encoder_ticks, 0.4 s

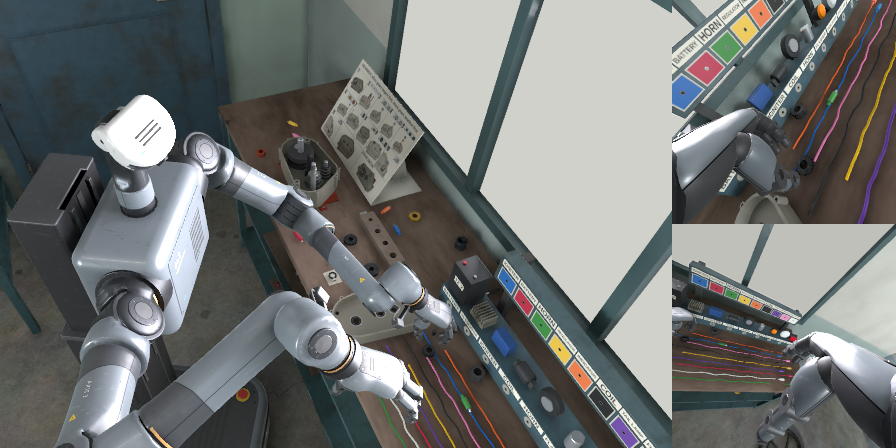R joints 52 101 -21 125 92 -79 46, 517 -300 450, 0 0 -100, 100 0 0, 96, tips 17 -13 122, 29 106 123, 6 107 125, -18 107 121. L joints 44 21 -49 77 17 -67 53, 682 47 70, 0 1 -100, -100 3 0, 37, tips 17 -20 124, 26 -74 125, 6 -74 125, -13 -40 66. Torso joints 687. Base. Camera 451 -707 1303, -2 66 -75, 99 9 5
2635,3198,1805,3472,3090,1152,2576,96,17,-13,122,29,106,123,6,107,125,-18,107,121,2546,2285,1492,2924,2240,1280,2656,37,17,-20,124,26,-74,125,6,-74,125,-13,-40,66,687,0,0,2048

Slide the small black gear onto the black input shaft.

2635,3199,1805,3472,3091,1152,2576,96,17,-13,122,29,106,124,6,107,125,-18,107,121,2541,2260,1477,2861,2221,1338,2667,37,17,-20,124,26,-73,125,6,-74,125,-13,-40,66,687,0,0,2048
